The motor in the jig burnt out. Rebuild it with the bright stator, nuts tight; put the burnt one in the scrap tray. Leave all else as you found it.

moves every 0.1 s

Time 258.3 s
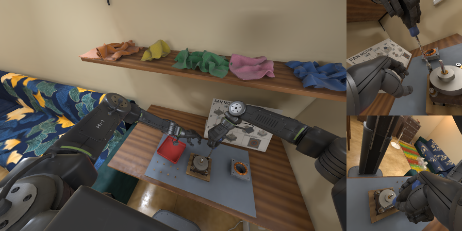C545 R548628323504600493410501456020t513519604i520551604m505552606r491536547l482535543e598566274 L531655341539591483409535476026t512480604i520441606m505442605r492466555l482467550e444572325

R499496498500507500500
R499496499500522500500e513495489
R500496499500540500500e524492479
R499498500500556500500e531490470
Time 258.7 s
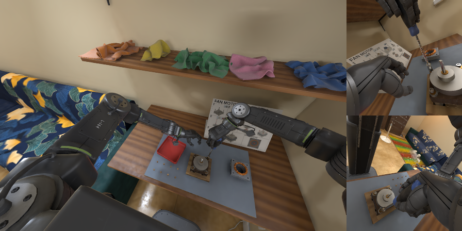C545 R548627323503600492402502482020t512519604i520551605m505553606r491536547l482535543e601565272 L531655341539591483409535476026t512480604i520441606m505442605r492466555l482467550e444572325

R499499501501568500500
R499498501501573501500e530475467
R499498501502569502500
R499497500502560502500
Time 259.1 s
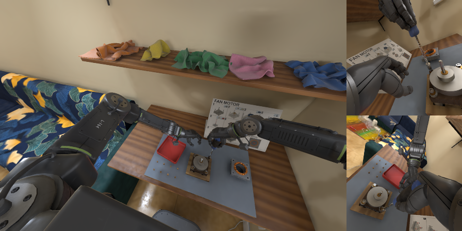C545 R548628324498600493417503556020t512519604i520551605m505553606r491536547l482535543e611557262 L531654341539591483409535476026t512480604i520441606m505442605r492466555l482467550e443572325

R497497499501553502500e508488490
R496498499501555502500e508521487 Le503501500
R498498501501562501500e506541489
R502497503503562501500
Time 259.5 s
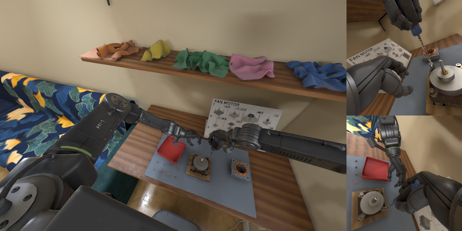C545 R547628324494600494466503594020t512519604i520551605m505553606r491536547l482535543e613559258 L531655341539591483409535476026t512480604i520441606m505442605r492466555l482467550e444572325

R503496504504555501500
R501497503503538500500
R498500501502521500500
R497503500
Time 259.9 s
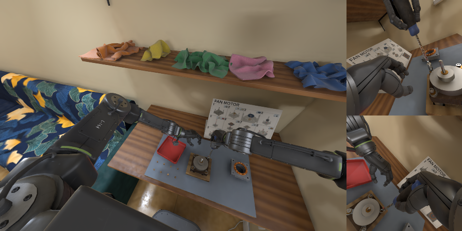C545 R548628325491600500507500600020t512519604i520551605m505553606r491536547l482535543e612567260 L531655341539591483409535476026t512480604i520441606m505442605r492466555l482467550e444572325

R498504499
R499503498500495499500
R499501498500486500500
R499502497499469500500e507487493
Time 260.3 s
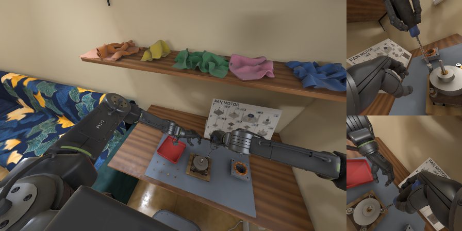C545 R547628325492600500499500600020t512519604i520551605m505553606r491536547l482535543e612567260 L531655341539591483409535476026t512480604i520441606m505442605r492466555l482467550e444572325

R499502496499449500500
R500502495499439500500
R501501496500439501500
R502501499501443501500t501511498i499498499m499490496
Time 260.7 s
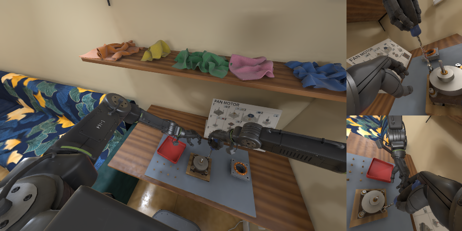C545 R547628324495600493440502580020t512520604i520552605m505554606r491536547l482535543e614559259 L531655342539591483409535476026t512480604i520441606m505442605r492466555l482467550e444572326

R502501500501440501500
R501501499500432501500
R501501497500424502500
R501501496499421503500
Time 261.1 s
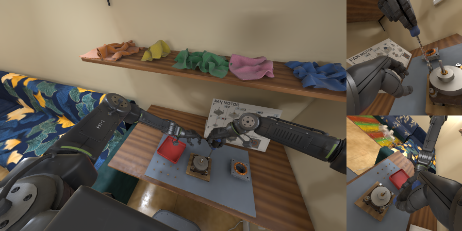C545 R548628324502600492402503518020t513520604i519552605m505553606r491536547l482535543e610563264 L531655342539591483409535476026t512480604i520441606m505442605r492466555l482467550e444572326

R501501496499428503500e461513540
R500500497499439502500e462503537
R499499498499460501500
R499497499500483501500
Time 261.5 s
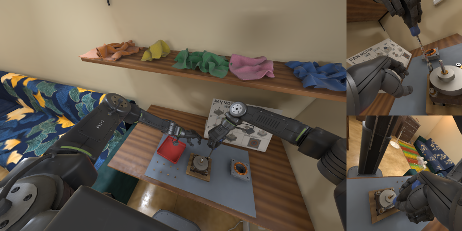C545 R549628322504600493410501457020t513519605i519551605m505552606r491536547l482535543e599566274 L531655341539591483409535476026t512480604i520441606m505442605r492466555l482467550e444572325

R499496499500504501500m500492496
R499495499500518500500t499513496e510496492
R499496499500536500500e521495481
R498497499500553500500e530490471
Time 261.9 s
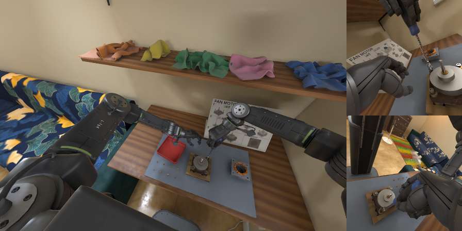C545 R548627323503600492402501478020t512519604i519552605m505553606r491536547l482535543e601565272 L531655341539591483409535476026t512480604i520441606m505442605r492466555l482467550e443572325

R497499500501567500500
R498499501501573501500e529476469
R498498502502570501500
R498497501502563502500e510465488
